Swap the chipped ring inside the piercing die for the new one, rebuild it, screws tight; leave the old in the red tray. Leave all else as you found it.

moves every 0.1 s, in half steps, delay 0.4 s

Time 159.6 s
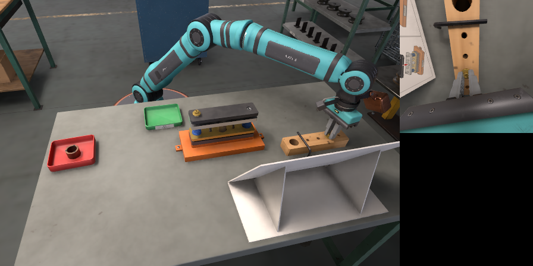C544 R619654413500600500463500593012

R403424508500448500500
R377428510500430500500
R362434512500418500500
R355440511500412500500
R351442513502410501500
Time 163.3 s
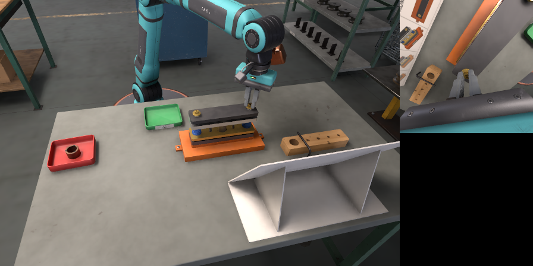C544 R546625418500600500417500556012

R499498502498642499500
R499498502498642499500
R499498502499642502500
R499498502499642502500
R499498502499642502500
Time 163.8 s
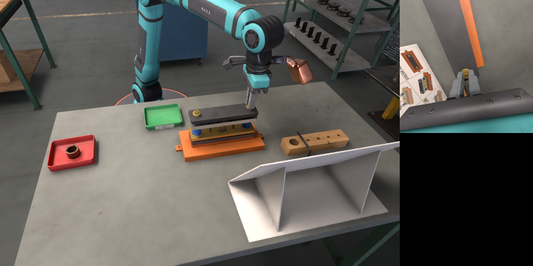C544 R546625418500600501496499600012

R499498502499634502500
R499494502499600502500
R499492502
R499490502
R499490502498508499500
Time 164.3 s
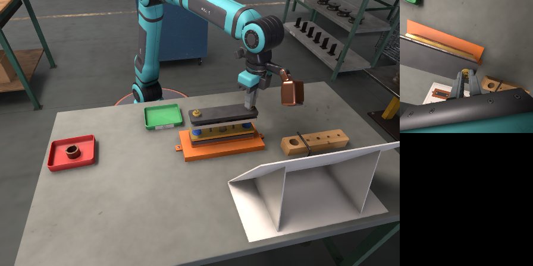C544 R546625418500600501578500563012

hold
hold
hold
R497496503500500500500
hold
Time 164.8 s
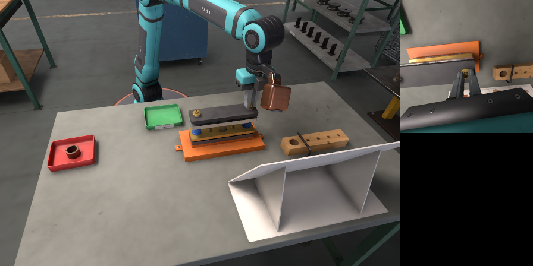C544 R546625418500600500595500533012

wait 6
R499496502500500500538
hold
hold
hold
hold
R497498503
hold
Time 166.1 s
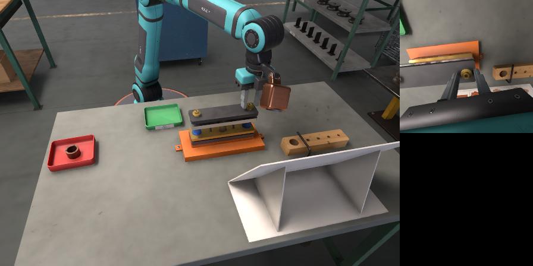C544 R546625418500600500595500532046

R497480503
R499452502498498499500
R511438496498480499500
R529444491498448499500
R548470484500416500500
R561500479500394500500
R568520477500382500500
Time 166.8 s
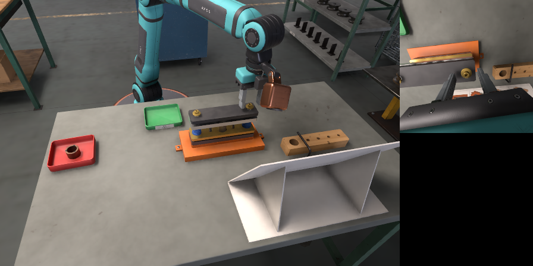C544 R546623417500600500595500532050

R569530475500376500500
R572532475500374500500
R572534475500372500500
R572534475500372500500
R572536475501372498500
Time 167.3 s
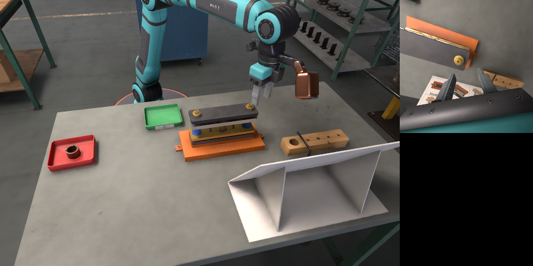C544 R554618414500600500568500574050

R572534475501372498500
R572536475501372498500
R572534475500374500500
R572534475500374500500
R572536475500374500500
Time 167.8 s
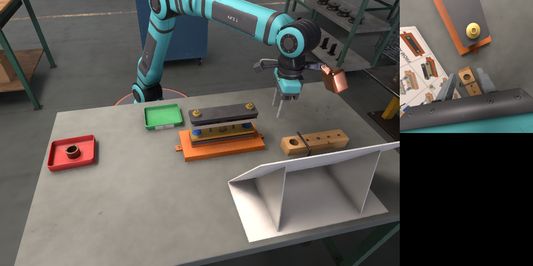C544 R568625409499600500490500600050

R572534475500372500500
R572538475500372500500
R572544475500374500500
R561552479500394500500
R544560486500424500500
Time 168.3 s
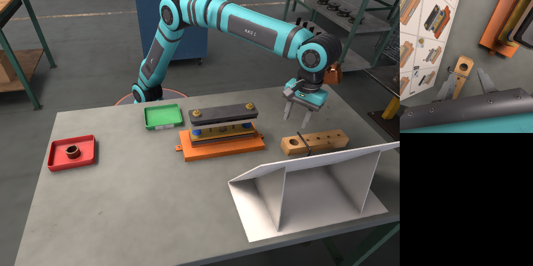C544 R582632404500600500420500560050

R525552493500456500500
R511532499
R502514501500492500500
R500504503
hold
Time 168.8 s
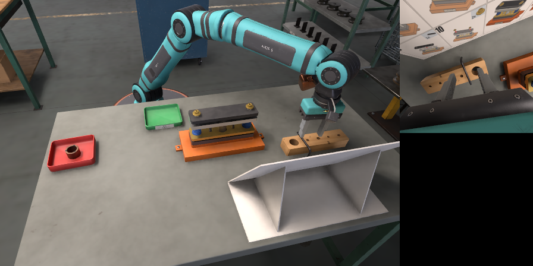C544 R595642399500600500401500488050

R499498502
hold
hold
R500510494500500500476
R502526489500502500500
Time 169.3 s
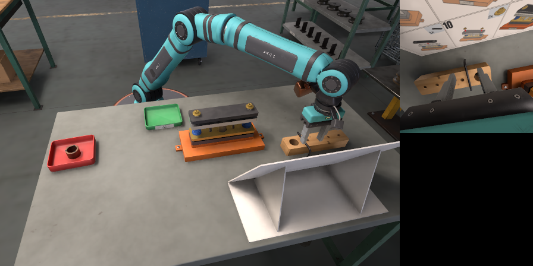C544 R596646399500600500402500479050

R503538484
R503544487
R501540493
R500538497
R500526500
R499514502
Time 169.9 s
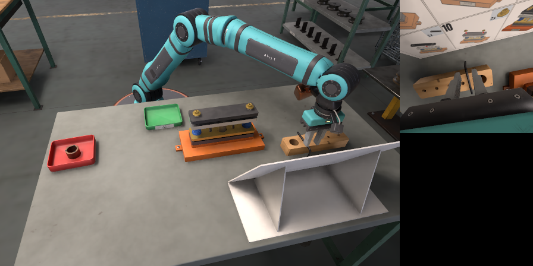C544 R597649397500600500402500479026

hold
hold
hold
R499496502500500500474
hold
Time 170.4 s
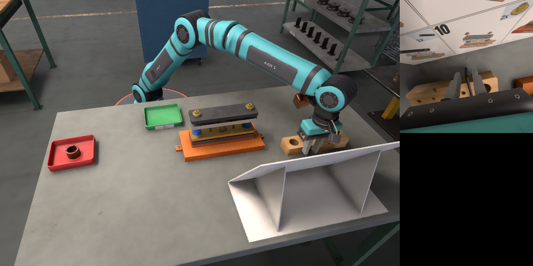C544 R597656396500600500402500479026

hold
hold
hold
hold
R499478502
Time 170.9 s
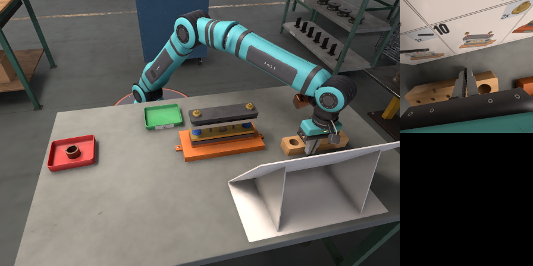C544 R597657396500600500402500479005

R497456503
R493424505498502499500
R485402508498504499500
R460398518500512500500
R434404530500522500500
R408412542500530500500
R394418548500536500500
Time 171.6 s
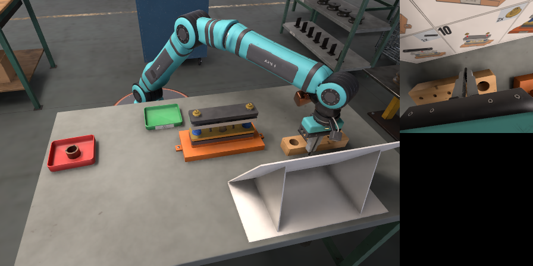C544 R597652396500600500402500480005

R386422552500538500500
R385424553502540501500
R383426555502540501500
R383424555500540500500
R382424554501540498500
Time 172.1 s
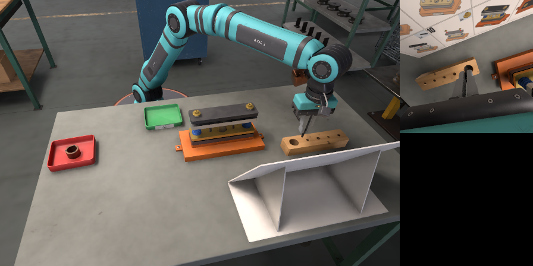C544 R585635401500600500400500493005

R385426553501538498500
R390438550502536501500
R402454545502532501500
R429484533
R456508523500514500500
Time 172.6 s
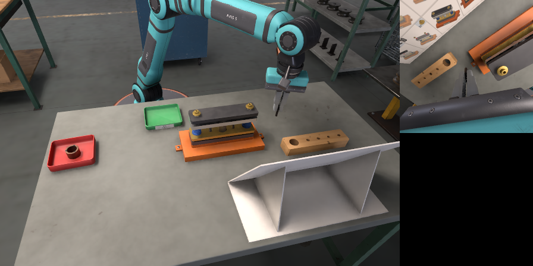C544 R564621411500600500402500519005

R478518510
hold
hold
hold
hold
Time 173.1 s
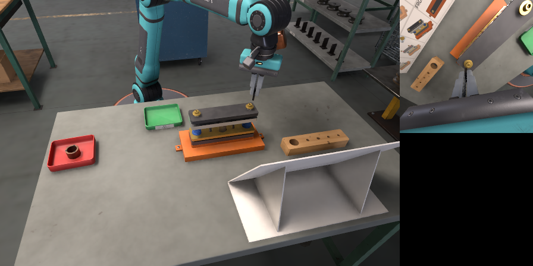C544 R547614419500600501407500537005

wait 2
R497502503
R497510503
R499514502
R499512502
R499508502
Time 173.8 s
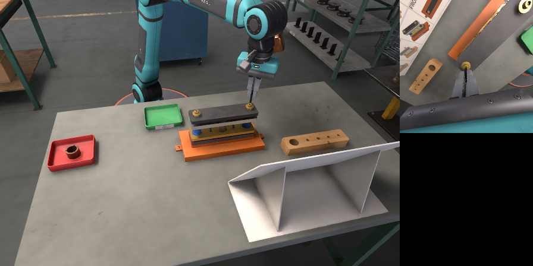C544 R546616419500600501408500539005

hold
hold
hold
hold
R497496503500500500540
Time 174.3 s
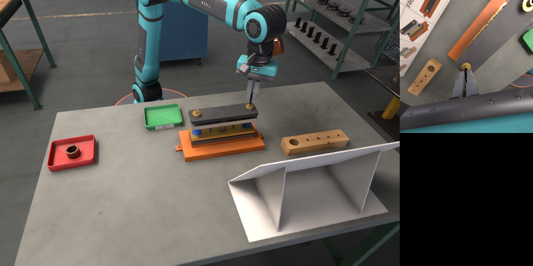C544 R546619419500600501408500539005

R497496503500500500540
R497496503500500500540
R499498502500500500531
hold
hold
hold
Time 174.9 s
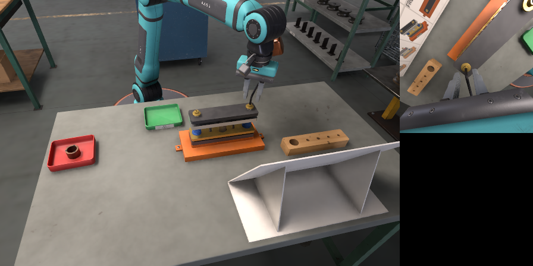C544 R546619419500600501408500539039

hold
R512498516500508500500
R530498526497516500500
R565498520497530500500
R590498494497540500500
R586498437500550500500
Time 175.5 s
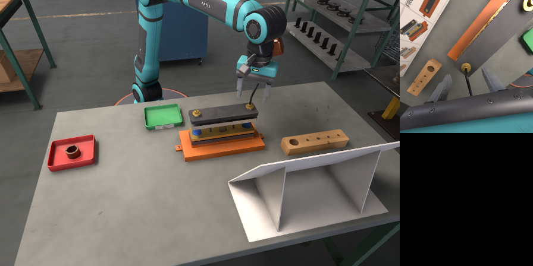C544 R546619419500600501408500539070

R554500386500558500500
R477500374501562498500
R408500399500564497500
R372496473498566499500
R381494548498564499500
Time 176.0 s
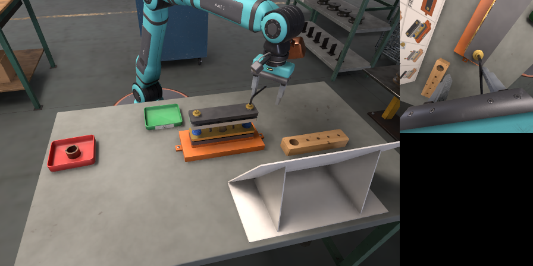C544 R559619417499600500419500558070

R450496594497564500500
R524498598499564502500
R575500536499564502500
R586500466502564501500
R532500406501564498500
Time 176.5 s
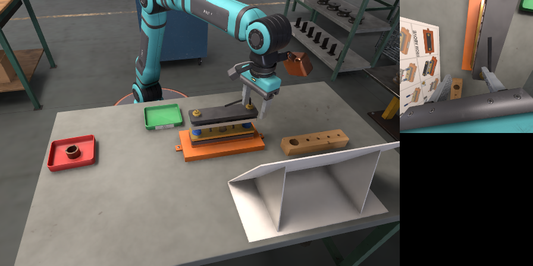C544 R544620407500600500450500587070

R461500386501564498500
R392496435498566499500
R361494504498566499500
R398494581497564500500
R457496622499564502500
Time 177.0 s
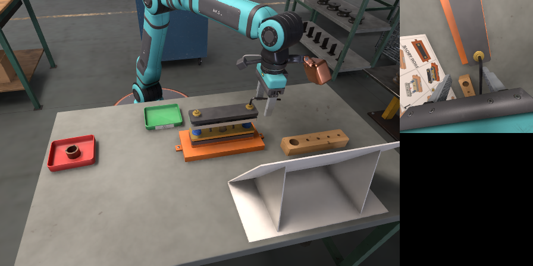C544 R554620407500600500490500599070

R538498597499564502500
R587502544500564500500
R574500464500564500500
R526500412500564500500
R444498415500564500500
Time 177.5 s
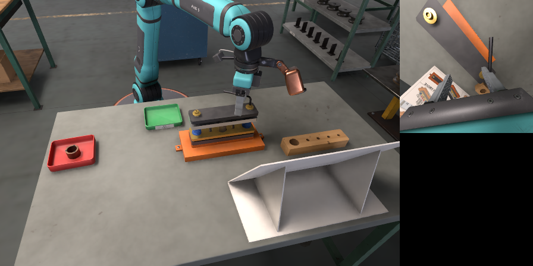C544 R537620412500600500533500594070

R384496457500564500500
R377494541498564499500
R411494608498564499500
R493498629498564499500
R564498606499564502500
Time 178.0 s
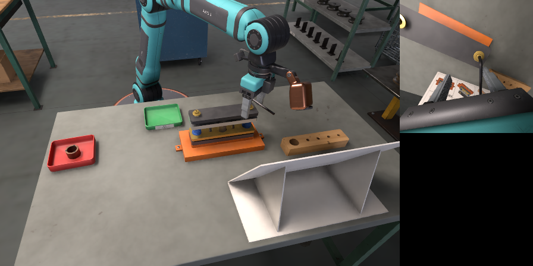C544 R543621405500600500569500573070

R597500532502564501500
R585502460502564501500
R517500422500564500500
R445500423500564500500
R396496489500566500500
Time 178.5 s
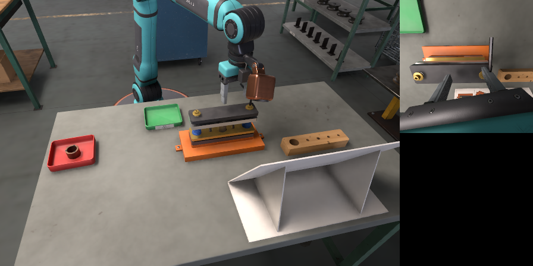C544 R535620420500600499593500537070

R391494561500566500500
R450496618500564500500
R522496636499564502500
R590500586499564502500
R620500520500564500500
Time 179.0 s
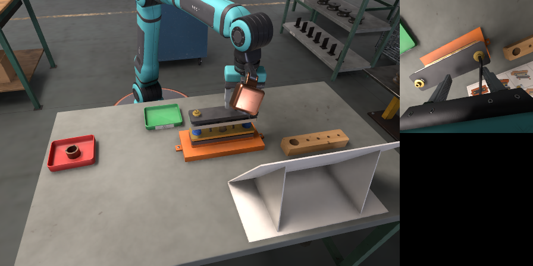C544 R534621411500600501600500495070

R594500450500560500500
R545500412501556498500
R483498413501548498500
R440496435501542498500
R425496467500534500500
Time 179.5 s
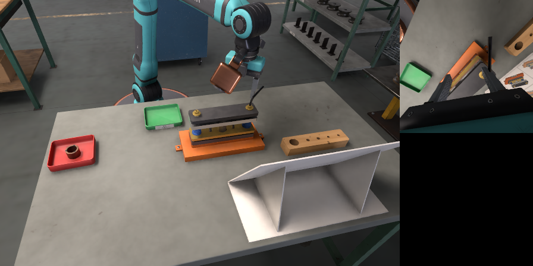C544 R541621427500600499589500454070

R427496492500526500500
R442498505499518502500
R455498512499512502500
R470498511499508502500
hold
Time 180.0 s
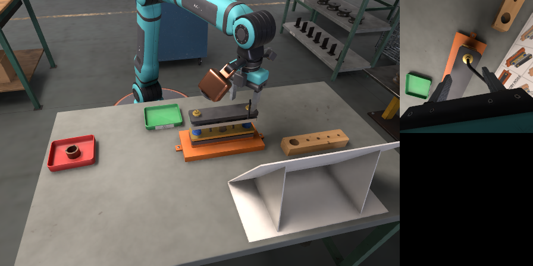C544 R538621414500600500571500430070

hold
hold
hold
hold
R523496507502490501500
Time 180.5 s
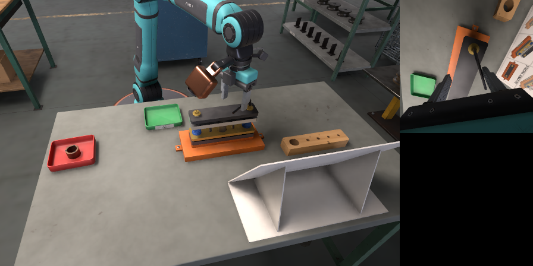C544 R532621415501600499567499425072

R552496508502478501500
R574496509502470501500
R580498509502468501500
R559496506
R533496505500486500500
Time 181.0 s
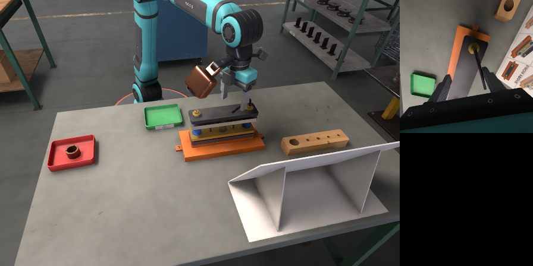C544 R532621415501600499568499426070

hold
hold
R500498503
hold
hold
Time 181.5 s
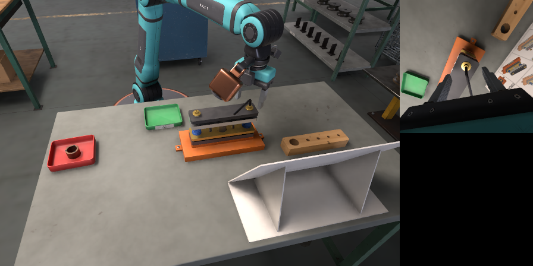C544 R544621416500600500578500438070

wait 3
R497496503500500500460
R497496503500500500460
R499496502500500500460
R499496502500500500462
hold
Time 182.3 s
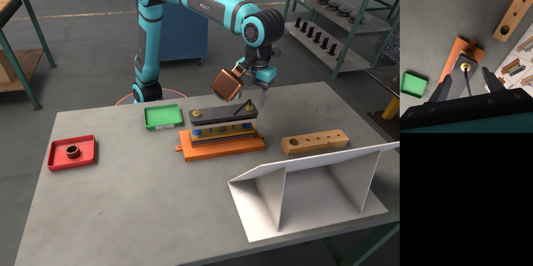C544 R545621416500600500579500439070

hold
hold
hold
R497484503
R496470502
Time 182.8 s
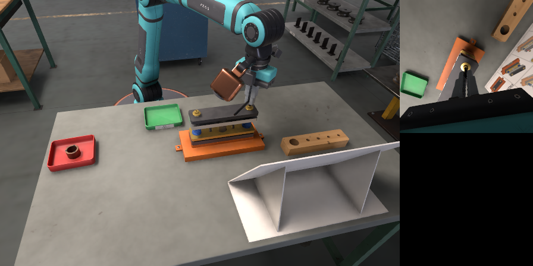C544 R545620416500600500579500438005

R483450498
R464432495497496500500
R428428488494494500500
R402456481495492503500
R381482476495492503500
R369490474495492503500
R361490474493490505500
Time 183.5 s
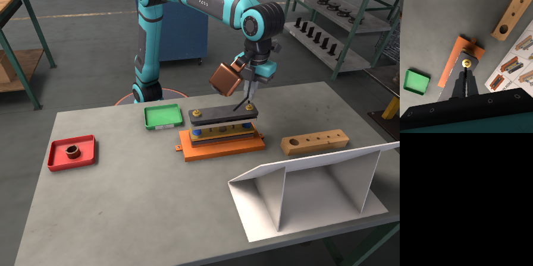C544 R542614416500600500579500439005

R361492474493490505500
R371500475493490505500
R388510479495492503500
R420524486
R453532493497498503500
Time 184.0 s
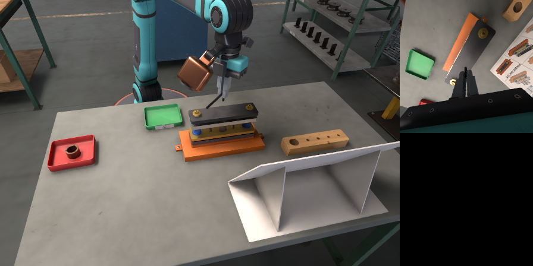C544 R520611411498600496583500444005

R477526499
R492518501
R496504502
hold
hold
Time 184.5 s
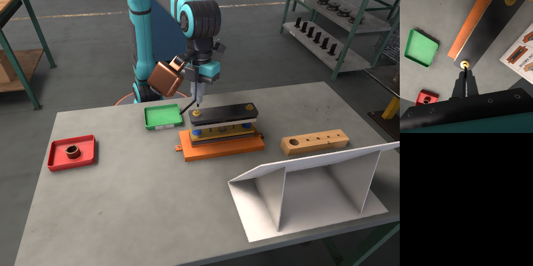C544 R503614407497600494585500447005

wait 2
R499504502
R496510502
R496516502
R496514502
hold
R499506502
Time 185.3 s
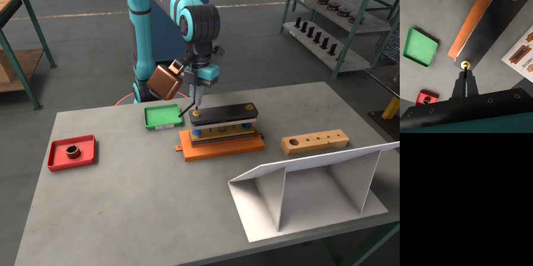C544 R502616407496600494585500447005

hold
hold
R498502499
R498500499
hold
R500500500
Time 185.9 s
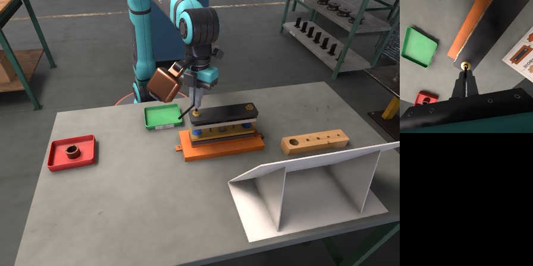C544 R502618407496600493585500447005

R502500501
R502500504
R502500507
hold
R498500509
